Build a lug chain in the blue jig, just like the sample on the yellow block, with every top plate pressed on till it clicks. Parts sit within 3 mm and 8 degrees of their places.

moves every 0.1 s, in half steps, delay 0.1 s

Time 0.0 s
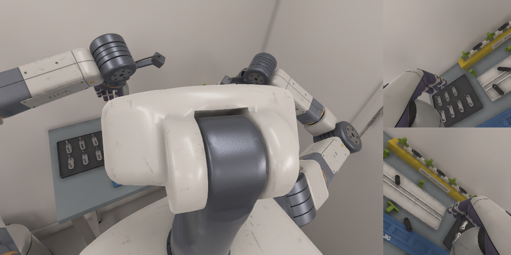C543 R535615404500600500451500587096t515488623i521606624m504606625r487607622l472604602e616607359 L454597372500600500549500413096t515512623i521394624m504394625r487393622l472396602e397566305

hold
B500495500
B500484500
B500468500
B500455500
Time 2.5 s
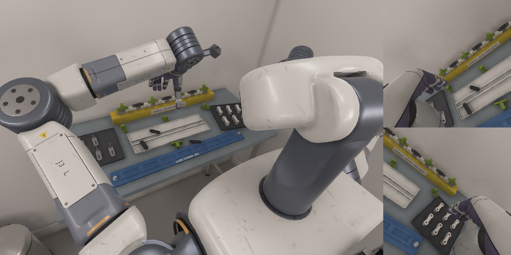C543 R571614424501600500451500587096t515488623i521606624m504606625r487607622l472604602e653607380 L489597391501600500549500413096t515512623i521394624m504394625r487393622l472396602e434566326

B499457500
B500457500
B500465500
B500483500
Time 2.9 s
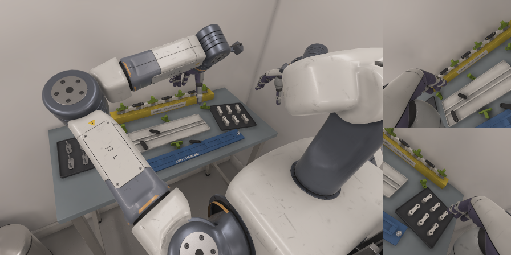C543 R589616434499600500451500587096t515488623i521606624m504606625r487607622l472604602e668607389 L508597402499600500549500413096t515512623i521394624m504394625r487393622l472396602e450566334

hold
hold
hold
hold
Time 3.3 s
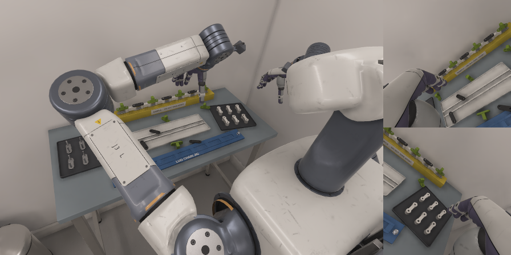C543 R587615433500600500451500587096t515488623i521606624m504606625r487607622l472604602e669607389 L506597400500600500549500413096t515512623i521394624m504394625r487393622l472396602e450566334

hold
hold
hold
hold
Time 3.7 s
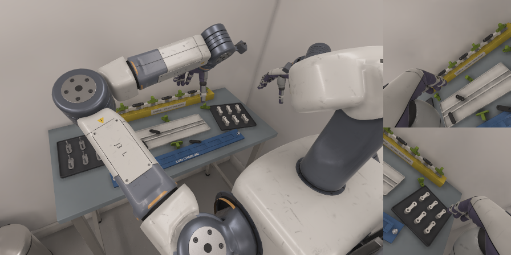C543 R588615433500600500451500587096t515488623i521606624m504606625r487607622l472604602e669607389 L507597401500600500549500413096t515512623i521394624m504394625r487393622l472396602e450566335

hold
hold
hold
Lm500503500
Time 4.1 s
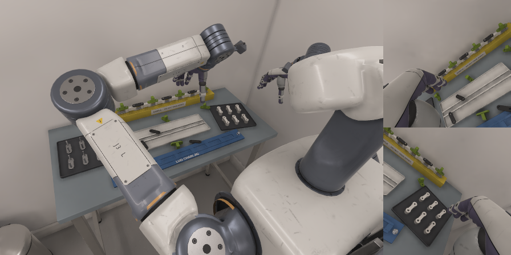C543 R588615433500600500451500587096t515488623i521606624m504606625r487607622l472604602e669607389 L507597401500600500549500413096t515512623i521394624m504394625r487393622l472396602e450566334

Li498500500m500520498r500513502l500503502
Li496500500m500547483r501546492l502524507
Li495500500m502556459r502561468l506556494
Lm502540454r502550450l507561465
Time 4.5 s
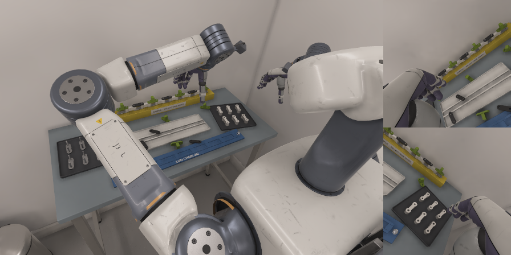C543 R588615433500600500451500587096t515488623i521606624m504606625r487607622l472604602e669607389 L507597401500600500549500413080t515512623i517394624m504440608r488438613l474423609e450566334

Li498500500m502516467r501521456l504539454
Lr501505475l502510464
Lm500501495l500500488
Lm500500498r501500496l501500498
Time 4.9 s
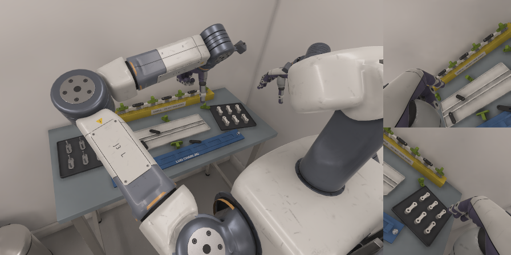C543 R588615433500600500451500587096t515488623i521606624m504606625r487607622l472604602e669607389 L507597401500600500549500413072t515512623i516395624m506456575r490460568l478461562e450566334

Lm500500499r500500498l501500498
L506506499498498493500l501500498
L510512498497496482500e491508495
L517518496496494471500l500500499e485510490
L525522495494492461500e480514486
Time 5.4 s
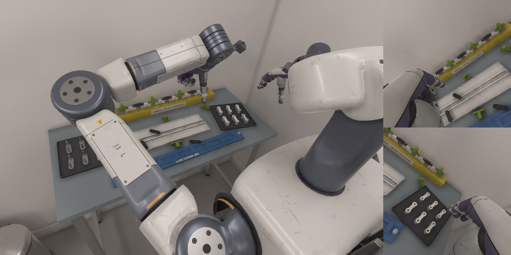C543 R588615433500600500451500587096t515488623i521606624m504606625r487607622l472604602e669607389 L509599401508600499550495414072t515512623i516395624m506456574r490460566l479462561e449567334

L533524491491488448500e479518485
L540522489487482437500l500499499e471524478
L544514488483476426500e470530477
L547504487478468417500e466536475
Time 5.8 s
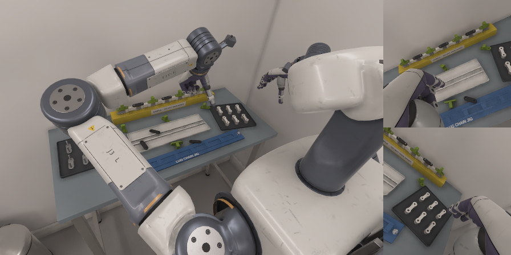C543 R588615433500600500451500587096t515488623i521606624m504606625r487607622l472604602e669607389 L518603399545589495552469420072t515512623i516395624m506456574r490460566l479461560e444572330

L546490489472460409500e463540469
L539474494464454400500e463540464
L526456503458446392500e462542458
L506440515450440385500e462542452
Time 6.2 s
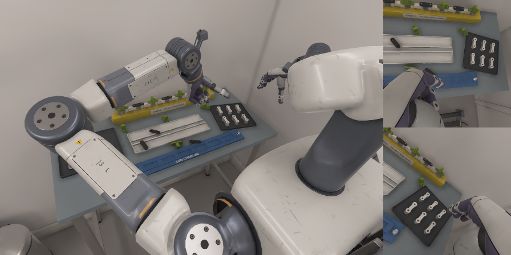C543 R588615433500600500451500587096t515488623i521606624m504606625r487607622l472604602e669607389 L529598397591542501536424446072t515512623i516394624m506456574r490460566l479461560e437580323

L480430527443436382500e464546452
L450428541434434377500e466550448
L415436552428432374500e470548446
L382452560425432372500e470544439
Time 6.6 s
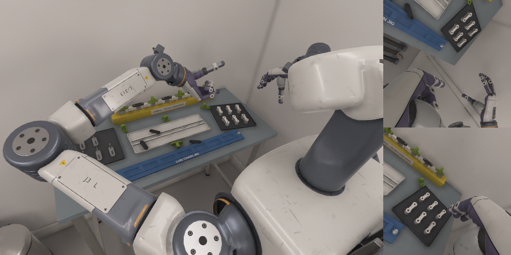C543 R588615433500600500451500587096t515488623i521606624m504606625r487607622l472604602e669607389 L523582405585471544474404489072t515512623i516394624m506456574r490460566l479461560e430589313

L355474561425432372500
L330504556423432371500
L318534543426434373500
L311562530429434373500
